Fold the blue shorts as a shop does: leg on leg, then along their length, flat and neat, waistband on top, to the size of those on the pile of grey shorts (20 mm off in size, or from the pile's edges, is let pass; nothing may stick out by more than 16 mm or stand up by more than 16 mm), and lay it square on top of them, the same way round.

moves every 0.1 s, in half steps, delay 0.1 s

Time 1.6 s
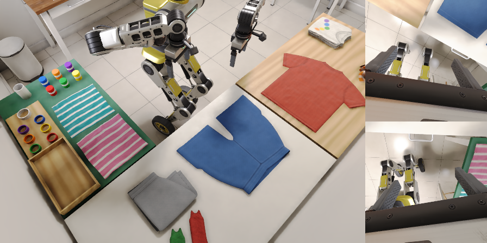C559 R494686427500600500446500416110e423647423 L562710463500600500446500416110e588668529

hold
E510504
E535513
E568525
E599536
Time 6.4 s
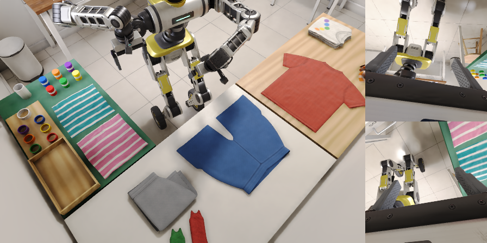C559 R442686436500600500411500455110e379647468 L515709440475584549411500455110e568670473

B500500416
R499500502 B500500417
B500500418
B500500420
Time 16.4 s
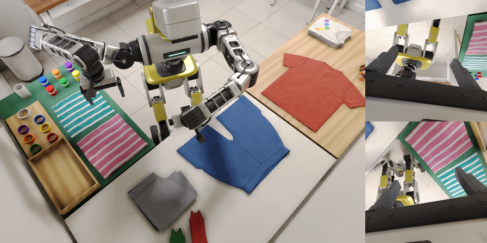C559 R425686387500600500404500471110e369647430 L500709378485585551404501471106e557670402

L536526469487492494500
L540530464484492491493
L546534457483492489500
L552536453480490490492
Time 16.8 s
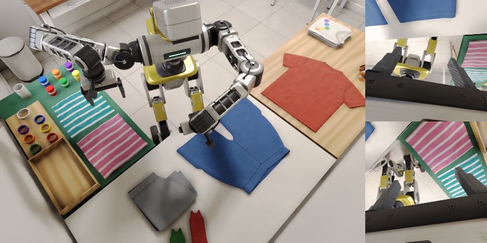C559 R426685387500600500404500471110e370647430 L508716370488591540406503465093e561671403

L557538450478490489500
L562540447479488487492e522498509
L562542445479488487500
L563542443477488487491
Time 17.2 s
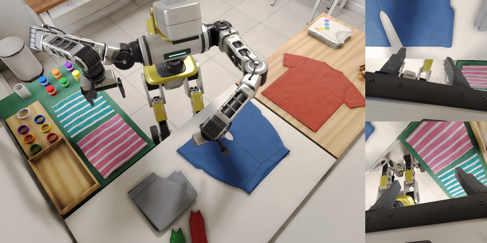C559 R426686387500600500404500471110e370647430 L520723360492596527410505457077e565671404

L565542444477488487500
L567542443475488486492
L567542443475488486500
L565542444477488487492
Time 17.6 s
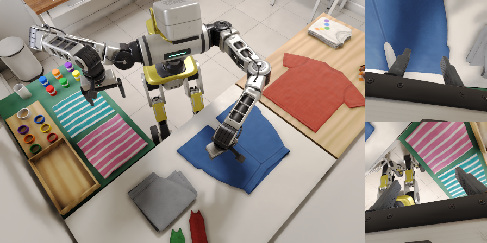C559 R426685387500600500404500471110e370647430 L534733347500600509414505449060e569674405

L562540445477488487500e508512502
L560538447479490487493e503510503
L559536449478490489500
L553534453480490490495
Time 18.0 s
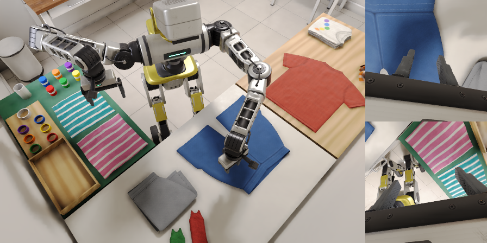C559 R426686387500600500404500471110e370647430 L548741336510599493419504441045e571677405

L550530457482490490500
L545528461482492490495
L539524466484492491500
L533520472488494492500
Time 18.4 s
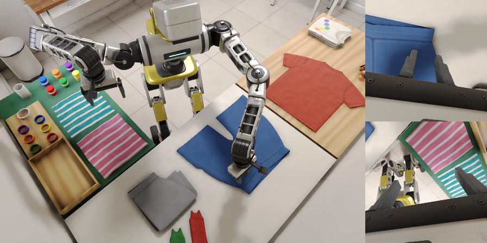C559 R426685387500600500404500471110e370647430 L559749326518596480425501434035e570682405

L520512483
hold
hold
hold
hold
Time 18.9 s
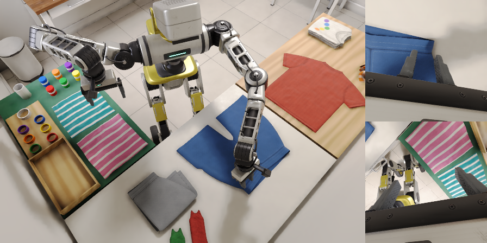C559 R426685387500600500404500471110e370647430 L562750324521595477425500434035e569684404

hold
R498502499
R495504496501502498500
R494508492500504494500
R492514485501506490500
R491518481501508488500
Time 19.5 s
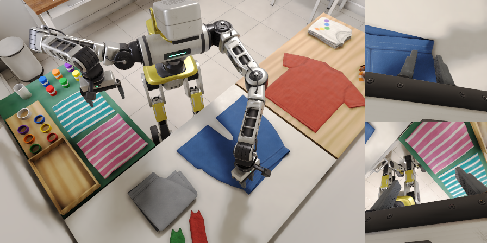C559 R425687386503600500404503473110e368651429 L562750324520595477425500434035e569684404

R490524478502508486500
R493532475503508484500
R496540472503508482500
R503546468506506481500
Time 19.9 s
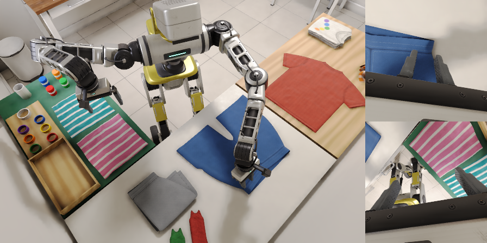C559 R423693381514599502403515480110e364664425 L562750324520595477425500434035e569684404

R512552466508504481500e496572463
R523558465507502483500e501578454
R536560465508500486500e511584449
R550562467508496488500e523582438
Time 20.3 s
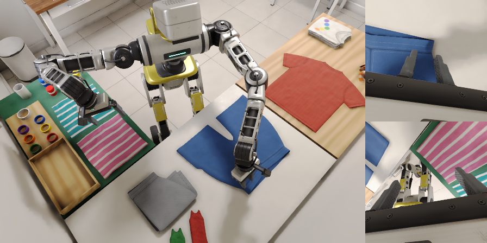C559 R425703374527596506405527483110e363676419 L562750324520595477425500434035e569684404

R564564469509492490500e535574431
R577562471506486493500e544566428
R588556476505484497500e553556426
R594552484504482501500e564546425
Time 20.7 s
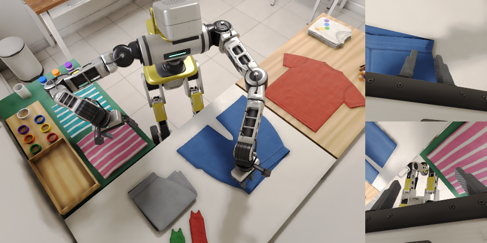C559 R439717367533593514409536479110e371693404 L562750324521595477425500434035e569684404

R599546490499478504500e572538427
R600542494496476507500e577522429
R598536500493476510500e580510434
R593530505490476512500e582502441
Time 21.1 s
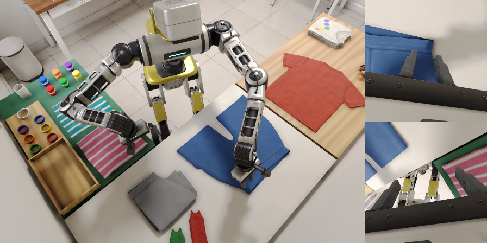C559 R463728365526595520413532463110e391701384 L562750324521595477425500434035e569684404

R584524506488478513500e580494449
R575520508485478514500e580488455
R567518507483480514500e573484463
R557514506483482514500e565484471
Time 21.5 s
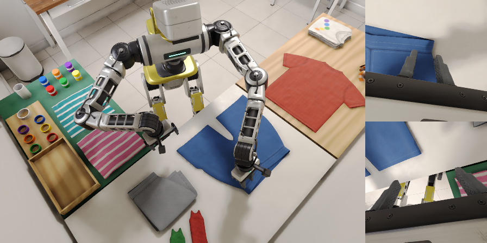C559 R480733366512598514418518446110e408699374 L562750324521595477425500434035e569684404

R546512505484484512500e557482477
R538510505486486511500e547480483
R530506505489490507500e537484488
R520504504492494506500e525492493
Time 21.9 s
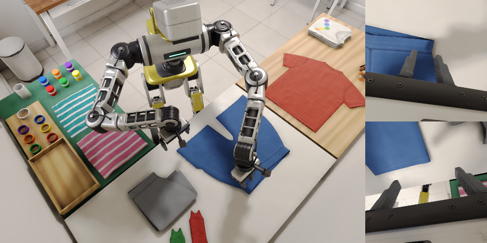C559 R489736367503600505423505436110e417696370 L562750324521595477425500434035e569684404

R510502501494496505500e514494496
R504500499
R502500501
hold
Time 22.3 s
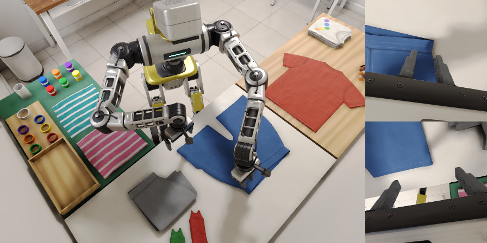C559 R492736367500600500425500433110e422694369 L562750324520595477425500434035e569684404

hold
R500512500500500500481 L502506499
R500524500500500500463 L502510499
R500534500 L502514499
R502538501499500498481 L503516497498498499500
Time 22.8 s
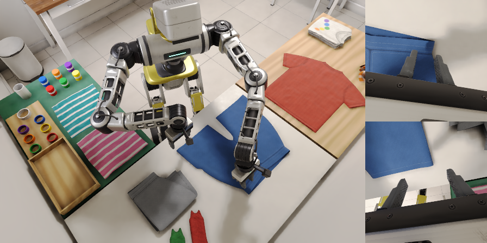C559 R492740368500600500425500433073e421696370 L562751323520595477425500434035e569685404

R502542501 L503520497
R502546501500500500482 L503520497500500500500
R502546501 L505520497
R502546501 L505520497
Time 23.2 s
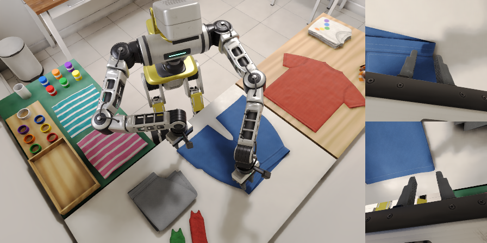C559 R493748368500600500425500433036e421700370 L563755323521595477426500433035e568687404

R502544501 L505520497
R502540501 L503516497
R500534500 L502514499
R502528501 L502512499
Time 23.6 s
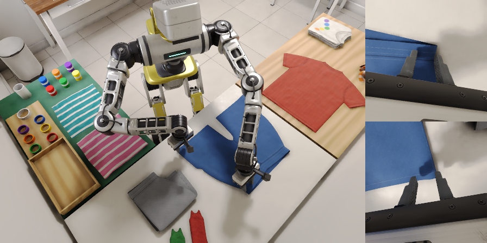C559 R493757368500600500425500433036e421704372 L564759322521595477426500433035e566690404

R502516501
L500502500
hold
hold
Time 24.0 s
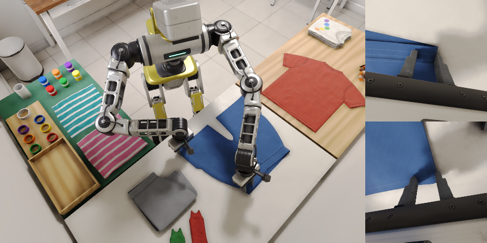C559 R493761368500600500425500433036e421706372 L564761322521595477426500433035e565691404

hold
R500502500 L501502498
L501504498
R498504499 L501506498
L502506499
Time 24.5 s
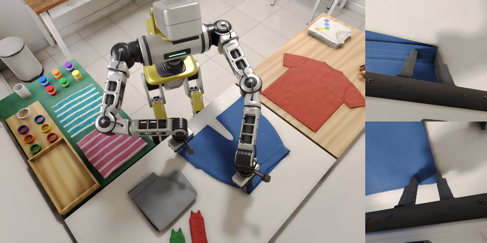C559 R493762368500600500425500433036e421706372 L564761322521595477426500433035e565691403

R500502500 L502506499
R500502500 L500506500
R500504500 L500504500
hold
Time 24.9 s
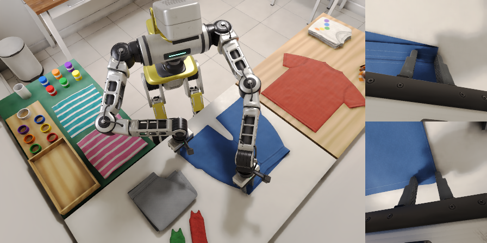C559 R493762368500600500425500433036e421706372 L565762322521595477426500433035e564692403

R500502500 L501506498
R500504500
hold
L500506500
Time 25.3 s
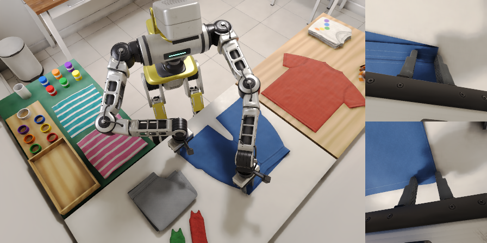C559 R493763368500600500425500433036e421706372 L565762321521595477426500433035e564692403

hold
hold
R501502498
hold
R500504500
hold
R500504500
hold
hold
R500506500
hold
hold
R500504500
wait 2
R502504501500500500493 L502506501500500500494
